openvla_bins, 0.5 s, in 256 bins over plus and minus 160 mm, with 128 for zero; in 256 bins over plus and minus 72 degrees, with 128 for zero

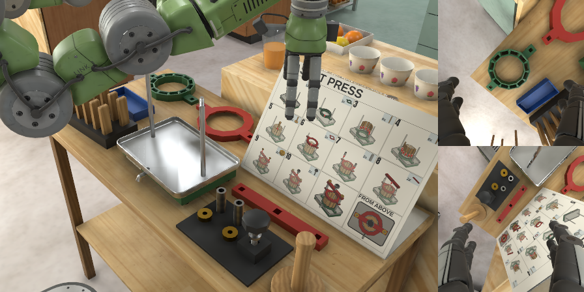R 147 -100 836, -1 81 58, 9 -58 81, 126, tips 18 -74 147, 18 74 147, -18 74 147, -18 -74 147. L -150 -327 1405, -1 81 58, -5 58 -81, 126, tips 18 91 135, 18 -91 136, -18 -91 136, -18 91 136. Base. Camera 728, 1 -81 -58

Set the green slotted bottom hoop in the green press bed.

128 135 133 128 128 128 255 128 128 128 128 128 128 128 128 128 128 128 128 128 135 133 128 128 128 255 128 128 128 128 128 128 128 128 128 128 128 128 128 128 128
